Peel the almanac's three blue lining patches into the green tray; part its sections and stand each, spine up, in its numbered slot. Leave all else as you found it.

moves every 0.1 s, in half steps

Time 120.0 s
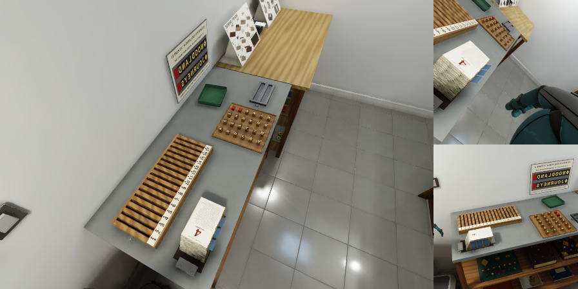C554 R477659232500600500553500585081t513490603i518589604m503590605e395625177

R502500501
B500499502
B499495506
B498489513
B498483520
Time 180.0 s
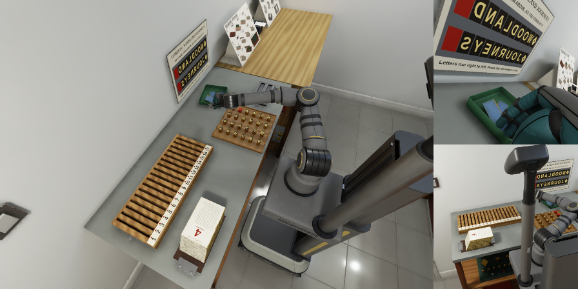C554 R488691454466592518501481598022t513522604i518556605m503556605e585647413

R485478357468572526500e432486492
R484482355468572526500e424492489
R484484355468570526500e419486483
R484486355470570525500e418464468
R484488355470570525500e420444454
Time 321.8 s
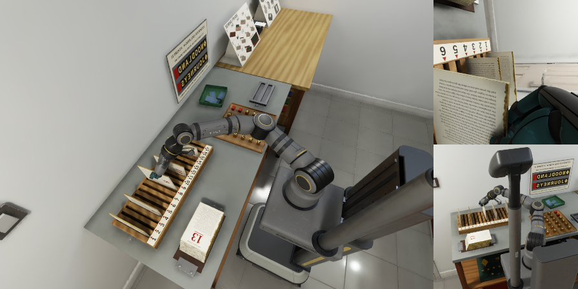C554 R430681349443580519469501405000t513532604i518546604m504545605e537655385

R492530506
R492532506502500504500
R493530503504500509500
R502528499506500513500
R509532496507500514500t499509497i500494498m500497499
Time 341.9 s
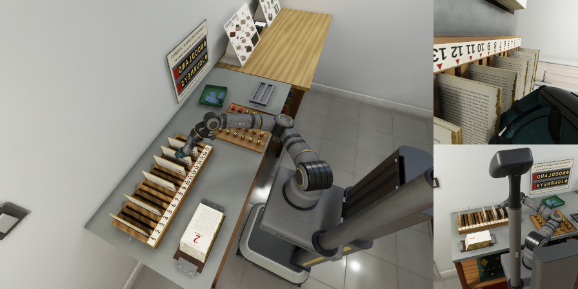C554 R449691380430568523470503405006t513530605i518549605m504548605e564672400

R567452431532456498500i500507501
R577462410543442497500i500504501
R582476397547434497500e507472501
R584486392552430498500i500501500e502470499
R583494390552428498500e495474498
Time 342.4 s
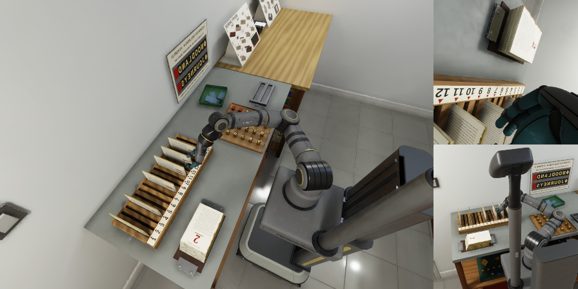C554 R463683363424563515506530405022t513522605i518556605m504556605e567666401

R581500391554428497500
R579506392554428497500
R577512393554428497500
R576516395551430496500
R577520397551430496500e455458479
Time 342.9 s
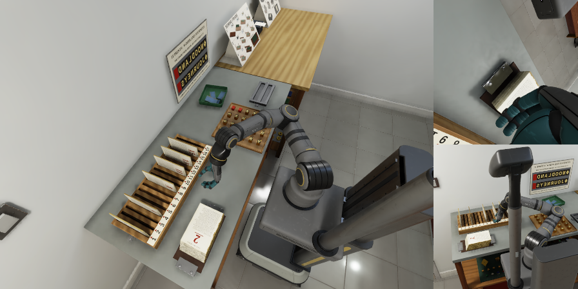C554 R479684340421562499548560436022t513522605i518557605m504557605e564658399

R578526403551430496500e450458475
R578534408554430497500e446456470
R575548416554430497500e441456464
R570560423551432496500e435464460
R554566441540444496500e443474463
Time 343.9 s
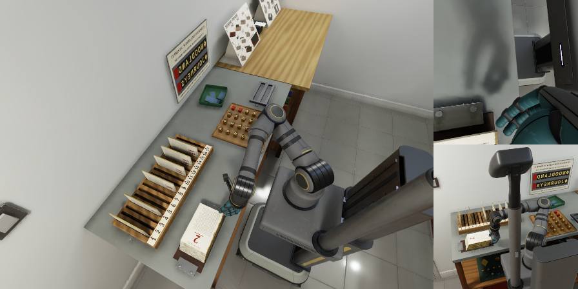C554 R499703316430570482568572513022t513522605i518557605m504557605e546647389

hold
hold
hold
R492500502497500499500
R485502501493500499500
R480504500
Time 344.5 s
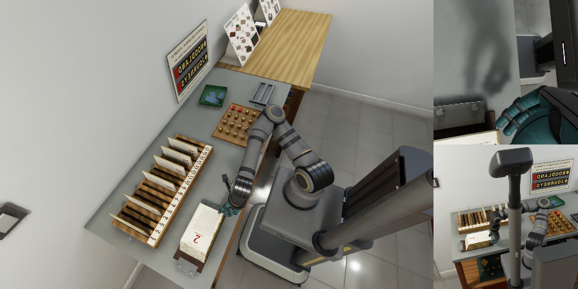C554 R497703315431569480568572512022t513522605i518557605m504557605e546648389

R483504497497500499500
R487500495508500503500
R489498492520500504500
R490498489528500507500
R492500488533500509500
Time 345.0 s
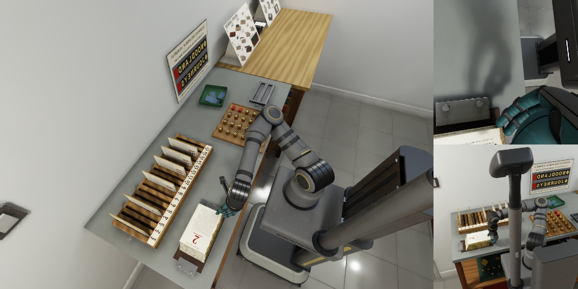C554 R495703314430570485568572517023t513522605i518558605m503556605e542645385

R496500486538500511500m500500501
R496500486544500513500i499498500e452456423
R496502486548502513500e450458413
R498500486548500513500i499496499
R506500490540500510500i499495499m500502501
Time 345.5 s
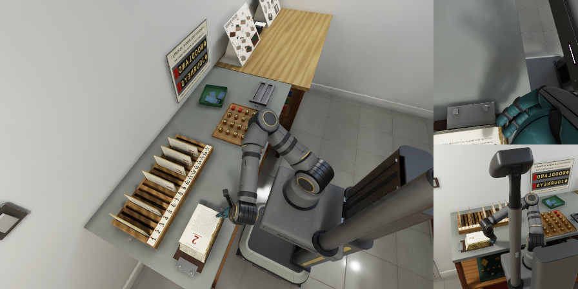C554 R496703313425566505563568538023t513522605i518560606m504554604e533636371

R515498495528500507500m500503502
R520494506508500503500i499494499m500504502
R521488512491500500500i500498499
R515488513i500501500m500501500
R507492510490500498500m500499499
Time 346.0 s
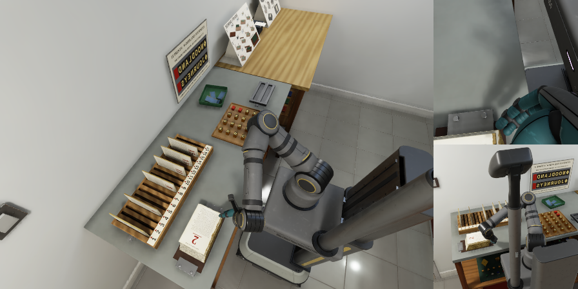C554 R499702313424564510561567542022t513522605i518555605m504558606e534634368

hold
hold
Ri500501500
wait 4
R501500502
hold
hold
R503486512
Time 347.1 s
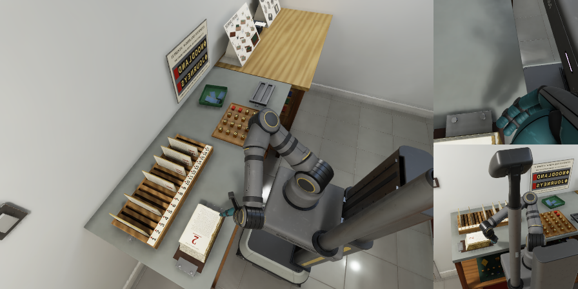C554 R499702314424565509562567541022t513522605i517557605m504557605e534634370

R501474517499500498500
R482474518497492493500
R450482511494484483500
R412492502491474471500e478538506
R384498493489468463500e460548490
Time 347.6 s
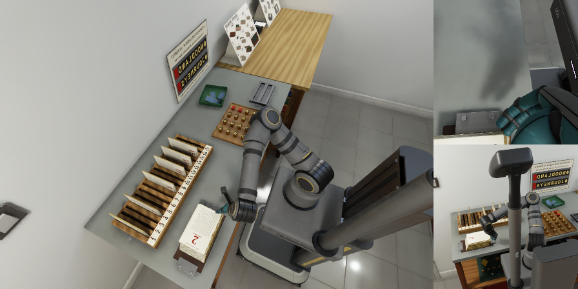C554 R493698315429571502564563544022t513522605i517557605m504557605e536635373

R368502487489462459500e446554470
R362502484489460459500e438552448
R360506480487460459500e433554428
R365510477487460459500e432554408
R387516481490466465500e441550404
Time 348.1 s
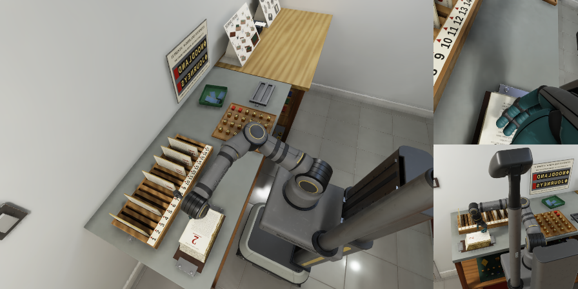C554 R467700311455587480567548557022t513522605i517557605m504557605e523646362

R414518483492472473500
R447518487494480483500
R475516490498488490500
R500510491497494495500
R519506489499498498500
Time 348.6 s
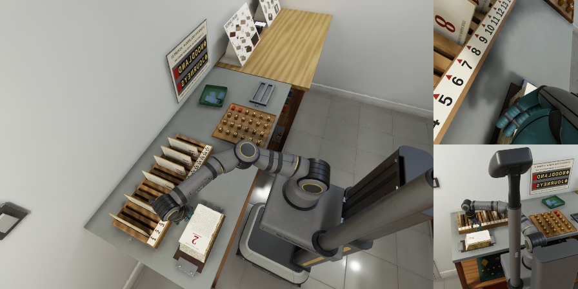C554 R457703308471591472565540564022t513522605i517557605m504557605e517652350

R533500485
R542498482e510476517
R548498480e512474516
R549498481
R540490486499500503500
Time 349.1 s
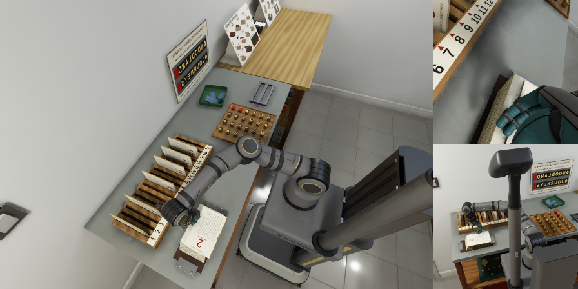C554 R464703304471591471565541564022t513522605i517557605m504556605e519649353

R536480492494504507500
R551468491483510519500m500501500
R579462489473516533500
R604466486467520542500e576460614
R620474483462520547500e585468610
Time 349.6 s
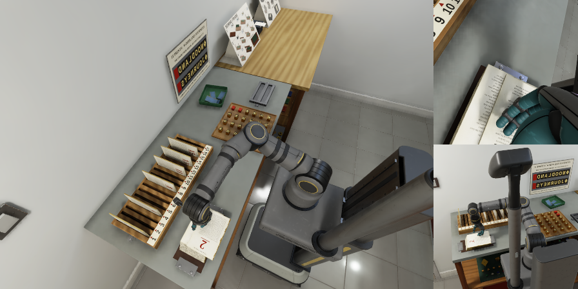C554 R475698301456582464561557554022t513522605i517557605m504557605e527643366

R626482476462520547500e585478599
R622490473461520545500
R607496474469516537500
R585500478475512527500
R552502484484506517500
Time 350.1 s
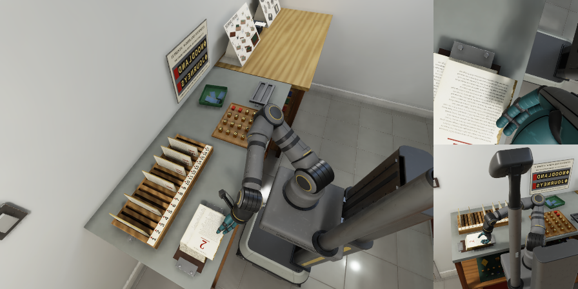C554 R497695296430556456546583531022t513522605i517557605m504557605e541638381

hold
R508500498496502502500
hold
hold
hold
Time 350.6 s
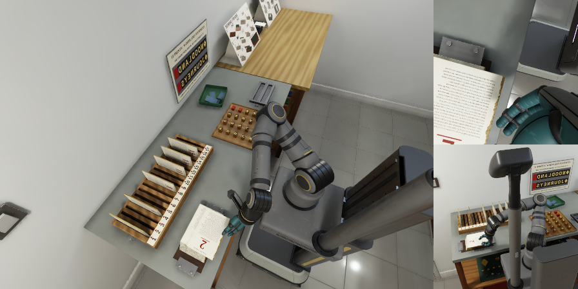C554 R500695295427552455544586527022t513522605i517557605m504557605e543638382

R510522493500502500500
R518546487
R518564487500502500500
R508566494
R488550508
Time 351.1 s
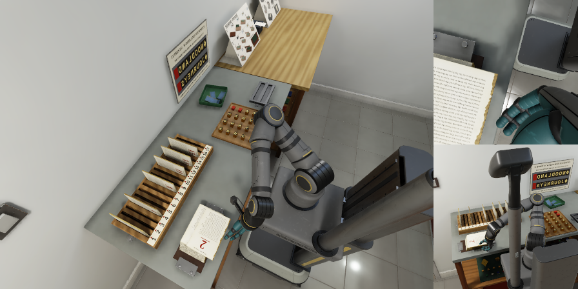C554 R502704293427552456544586527022t513522605i517557605m504557605e540637379

R468534517
R457516522
R457506522t500503500i500498500m500497500e502516513
R469498519t500505500i500496500m500495500
R483494510t500505500i500496500
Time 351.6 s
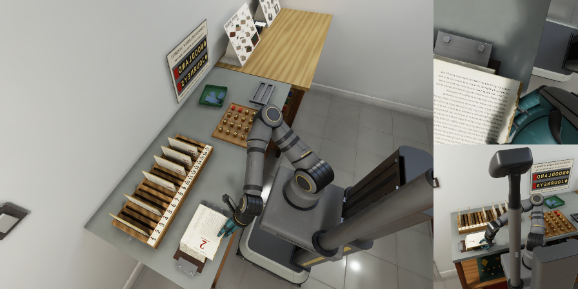C554 R495707297427552456544586527017t513525605i517554605m504554605e540639380

R494492505t500505500i500496500m500495500
Rt500505500i500496500m500495500
Rt500505500i500495500m500495500
Rt500505500i500495500m500495500
Rt499500500i500501500m500495500
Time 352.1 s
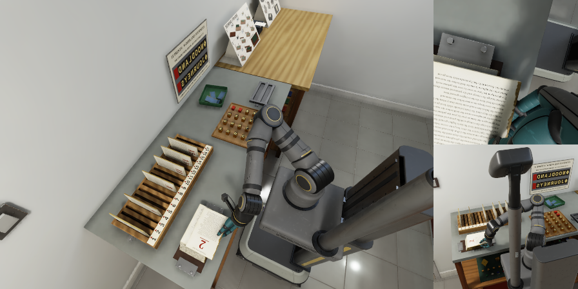C554 R495706297427552456544586527006t513530605i518549606m504547606e540639380

Rt500502500i500499500m500499500
R500488500495506498500t500507498i500496499m500499499
R500468500489516496500t501513495i500492497m500498498
R496444502476532491500t501516494i500490496m500496497
R492422502465548488500i500493497m500495497
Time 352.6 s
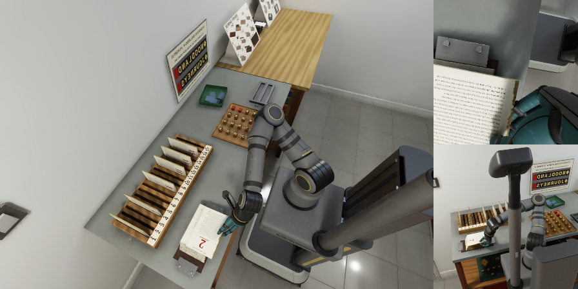C554 R495701297424550460549586516001t513533604i518547605m503547605e541639381

R487414502457560483500t501510496i499494498
R483414501451566481500t501508498i499495499m500497499
R478422500449568482500t501508497
R472432498449568482500t501510497i500494498e512506512
R469440495449568482500t501512496i500493497m500497499e507504506
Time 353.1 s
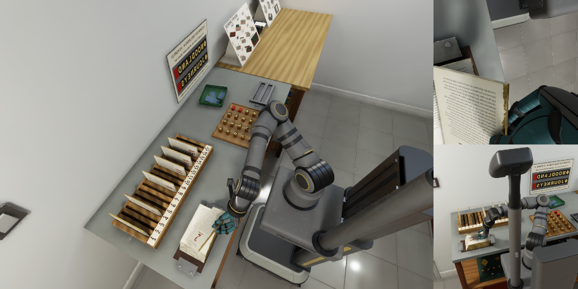C554 R490686297416550480554576464001t513533604i518547605m503546604e546640385

R464448490449568482500t501512495i500492497e503498501
R461454488448568483500t501513495m501496499e500492496
R458460482448568483500e497484488
R454464478448568483500i499492497e493478481
R451468472449568482500e490472474
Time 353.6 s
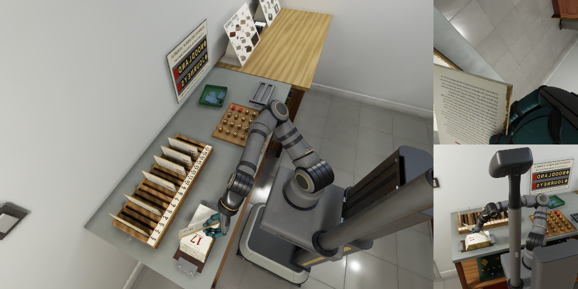C554 R482677295418558501534549420000t514533604i518547605m504546605e546638384

R446472470449568482500e485470467
R441474468449568482500e482468462
R430478469448570483500e478470457
R418480472448570483500e472474451
R401484483452564483500
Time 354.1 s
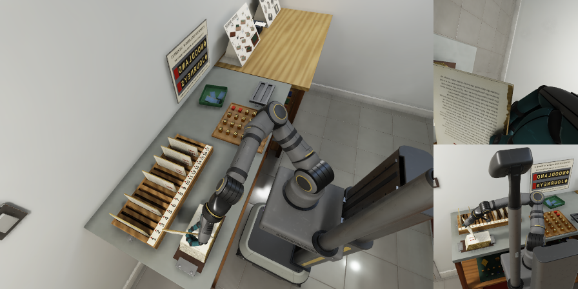C554 R469673289431571515494515401000t514533604i518547605m504546605e542632376

R381488501457554485500
R367494523468542489500
R362504541480528494500
R362512554488516497500
R365518562
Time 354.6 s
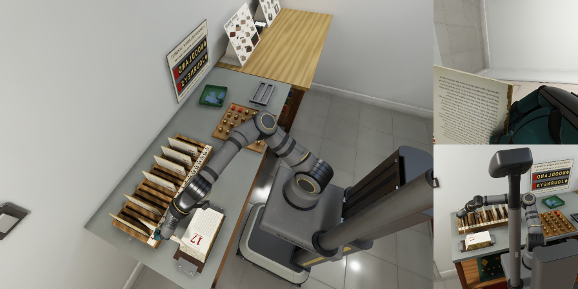C554 R444673294440578517470498404000t514533604i518547605m504546605e532636369

R365522566496504502500
R367526565
R376528561
R392526553
R417522544
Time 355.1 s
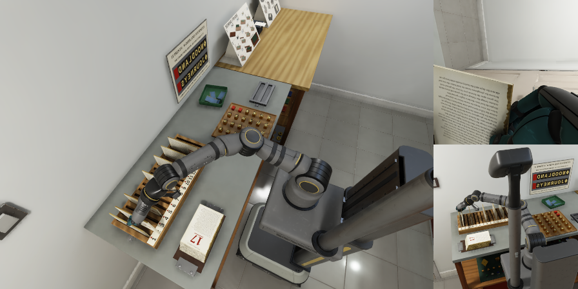C554 R419678305440578517469496405000t514533604i518547605m504546605e522649362

R440516533
R462510522
hold
R492502506500500500500
hold
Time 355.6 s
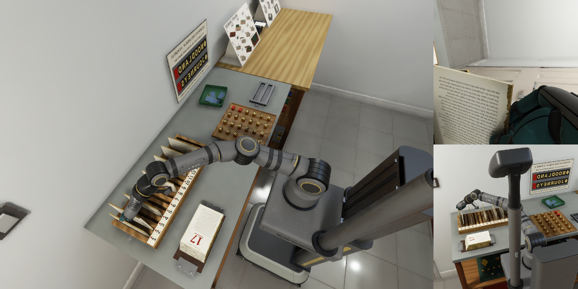C554 R412680309440578517469497405000t514533604i518547605m504546605e518654356

hold
Rt500512495m500495497
R502498504
R503498505504500503500
R502500508508500503500
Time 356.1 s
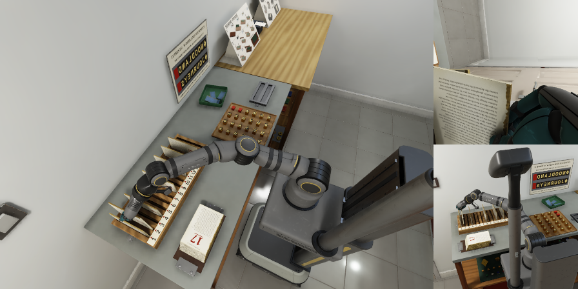C554 R412680309439578517469497405000t513533604i518546605m504545605e518654355

R499506507
R496512506
R494522505
R492530506501500502500
R493530508503500505500
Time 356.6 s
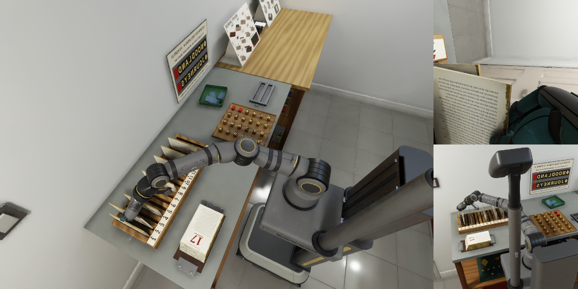C554 R411684310439576520469500405000t513533604i518546605m504545605e518655355

R494530507504500509500
R502528504506500513500
R508532498507500514500t500511497i499494498m500497499
R517538494508500516500t500508497i499496498e512504534
R521542492506500517500
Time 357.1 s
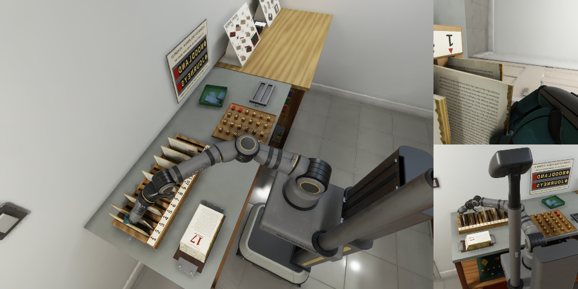C554 R411691310432570523469501405001t513533604i517547605m504546605e519656359

R519534493504500514500
hold
hold
R503502501
R501500502
hold
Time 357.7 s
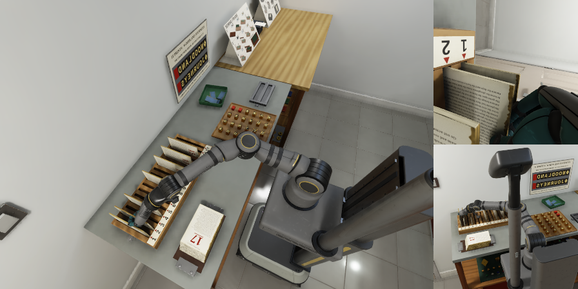C554 R413694309429566524469501405001t513533604i517547604m504545605e521656363

Rt500504499i500498499m500498499
R503496501t500500501i500499500m500500501
Rt500499500i500501500m500501500
R504496500t500499500i500502500m500502500
R506490499t500498499i500503500m500503499
R510480498i500503500
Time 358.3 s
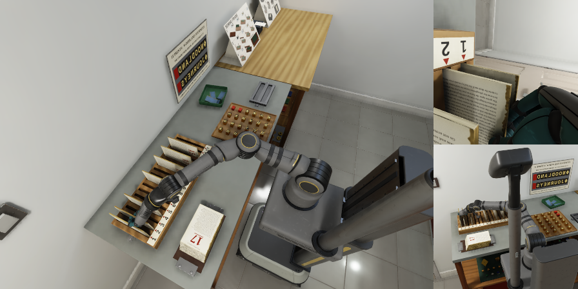C554 R414694309429566524469501405005t513531605i517549605m504548605e521656363

R525466497506492499500t500496500i500504500m500505500
R551452496515480499500t500493500i500507500m500508500
R584450500528464498500t500493500i500505500
R613454506539450497500i500504501
R633468514547440496500
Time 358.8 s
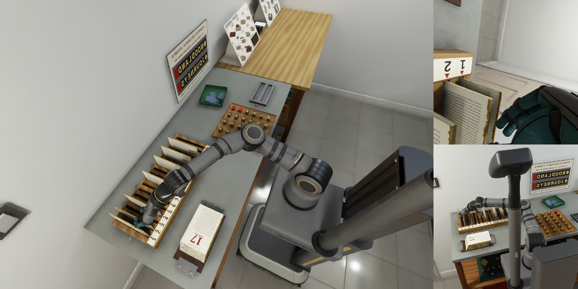C554 R424686308426564521484513402020t513523604i517556605m504556605e526650369

R642480519551434496500
R646490524553430495500
R645498526553430495500
R645504526553428495500e558492552
R643508527555428494500e555492545
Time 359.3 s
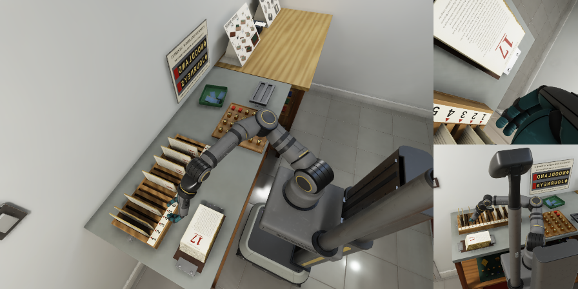C554 R452683312421560507527546416022t513522604i517557606m504556605e538645382

R643514525555428494500e551492538
R640518524555428494500e549488530
R636526522555430494500e545488525
R632532517555430494500
R628544513556430496500
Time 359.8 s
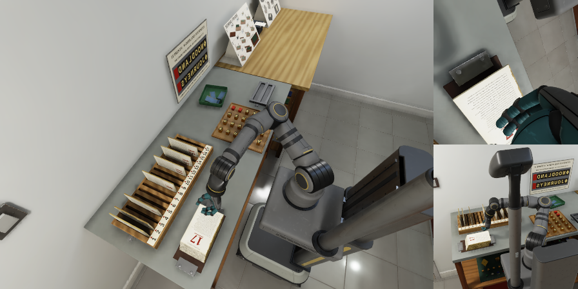C554 R480687316423563492560569460022t513522604i517557606m504556605e548643388

R618560506555428494500
R598570502548436495500
R567572497538450495500
R535562494525468497500
R513548494514482498500
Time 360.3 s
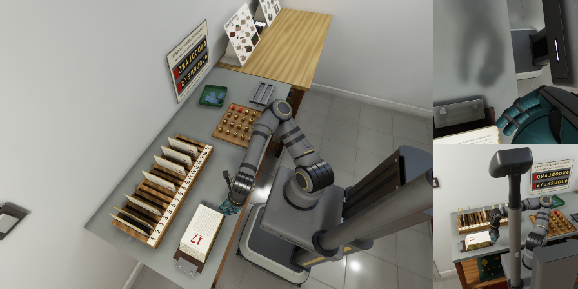C554 R498700316429568482568573509022t513522604i517557606m504556605e549640388

R501530497
hold
R498506501
hold
hold
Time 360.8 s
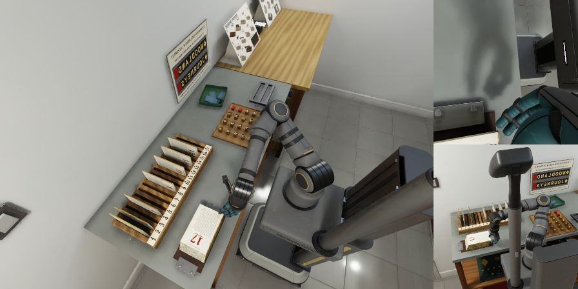C554 R498704315430569482568572513022t513522604i517557606m504556605e547640386

hold
R492500502496500500500
R485502501493500499500
R481502498493500499500
R483502497497500499500
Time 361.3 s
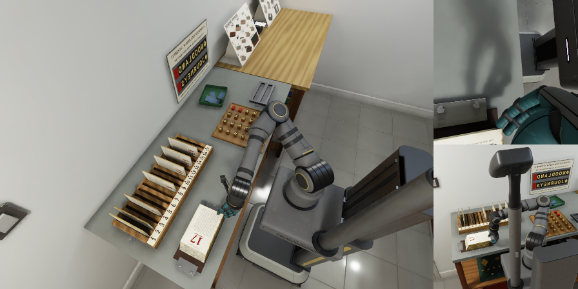C554 R496705315431569480569572511022t513522604i517557606m504557605e547641387

R486500493508500503500
R489500492520500504500m500499500e471480467
R490500489528500507500m500498500e464470453
R490500487533500509500m500497500e460466444
R490500487538500511500i500498499
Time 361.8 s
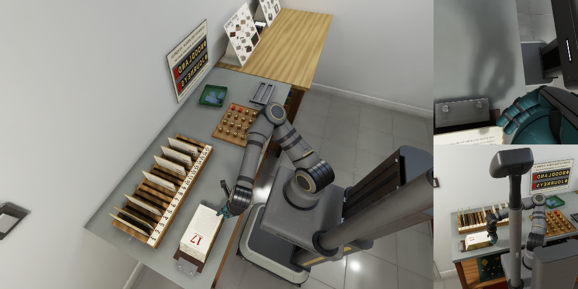C554 R496704314429570490567571522023t513522604i518558606m503558605e542638381

R490500485544500513500m500497501
R495500485548500513500i500497499m500499501
R498500486549500514500
R506500490541500512500i499495499
R516498497528500509500i499494499m500503501
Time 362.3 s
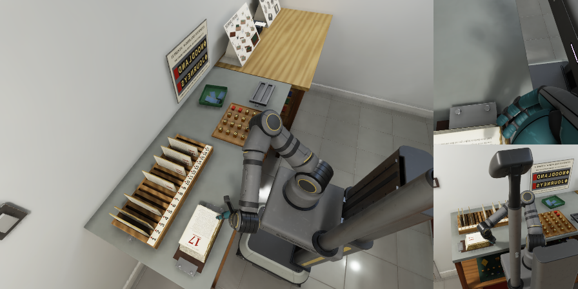C554 R496704312424564510562566543022t513522604i518559605m504553605e534630364

R520492506506500504500m500504502
R522488514491500500500i500498500
R515488513486500498500i500501500m500501500
hold
Ri500502500
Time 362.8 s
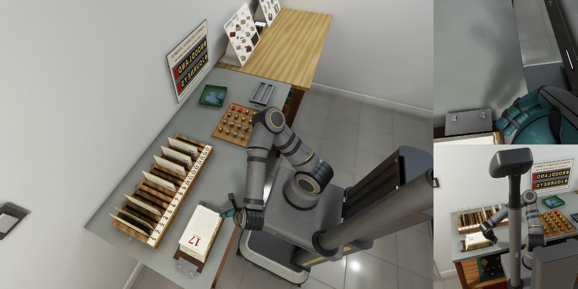C554 R499703313424564509562567541022t513522604i518556605m504557606e537628366

hold
hold
R502486510
R501474517499500498500
R482474518498492490500
R451484512496484482500e495524522
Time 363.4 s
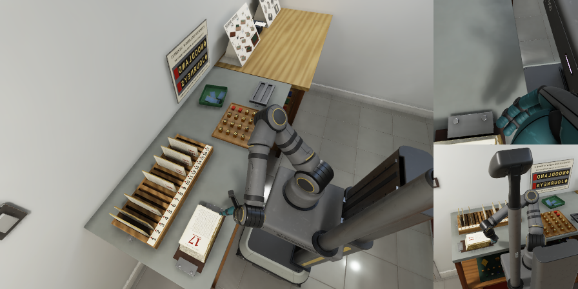C554 R499700314425565508562567541022t513522604i518557605m504557606e539628368

R412494502493474470500e470542512
R385498495490468465500e452554496
R368500487488464461500e441558477
R362502484487460459500e431564457
R360506480489460459500e426568433
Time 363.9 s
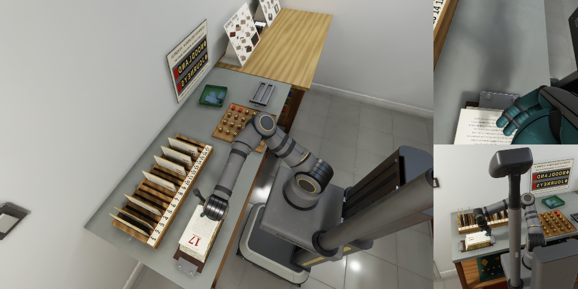C554 R478700313443581489567554551022t513522604i518557605m504557606e530638367

R365510477487460459500
R386516479490466465500
R414518483491472471500
R447518487495480480500
R476516491497488488500
